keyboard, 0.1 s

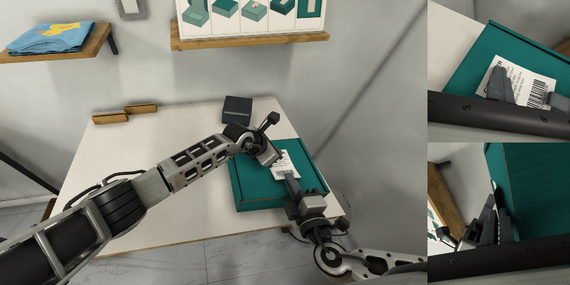R 216 469 257, -10 17 98, 2 99 -17, 4. L 205 467 350, 70 65 28, 37 0 -93, 0. Base. Head -8 50. Camera 1347, 0 77 64, 100 0 0

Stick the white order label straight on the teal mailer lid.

R> s3 z3
